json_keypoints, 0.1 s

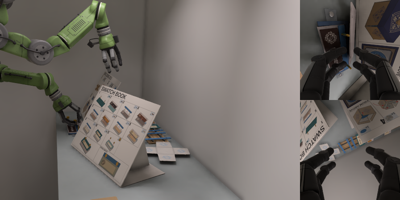R 536 -154 347, 34 -2 -94, 55 82 18, 69, tips 18 -42 147, 18 43 147, -18 43 147, -18 -43 147. L 402 15 49, 56 -16 -81, 78 -22 58, 14, tips 18 15 147, 18 -15 147, -18 -15 147, -18 15 147. Base. Camera 20 -1366 496, 49 84 -22, 87 -50 6
{"right": {"points": [495.6, -152.0, 460.2, 511.6, -190.4, 339.1, 560.5, -117.8, 355.3], "thumb": [18.4, -42.5, 146.8], "index": [18.4, 42.5, 146.6], "middle": [-18.4, 42.6, 146.8], "ring": [-18.4, -42.7, 146.8]}, "left": {"points": [335.0, 33.7, 146.4, 415.4, 11.1, 58.6, 388.9, 18.5, 38.9], "thumb": [18.4, 14.9, 147.1], "index": [18.4, -15.0, 146.5], "middle": [-18.4, -14.6, 146.8], "ring": [-18.4, 14.9, 146.6]}, "base": [0.0, 0.0, 0.000]}

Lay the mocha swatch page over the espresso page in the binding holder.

{"right": {"points": [495.7, -151.9, 460.4, 511.6, -190.4, 339.3, 560.8, -117.5, 355.6], "thumb": [18.4, -42.7, 146.8], "index": [18.4, 42.9, 146.6], "middle": [-18.4, 42.9, 146.8], "ring": [-18.4, -43.0, 146.8]}, "left": {"points": [340.7, 31.6, 137.6, 421.5, 8.9, 50.1, 394.9, 16.4, 30.2], "thumb": [18.4, 15.0, 147.1], "index": [18.4, -15.0, 147.1], "middle": [-18.4, -15.0, 147.1], "ring": [-18.4, 14.5, 147.0]}, "base": [-0.1, 0.0, 0.000]}
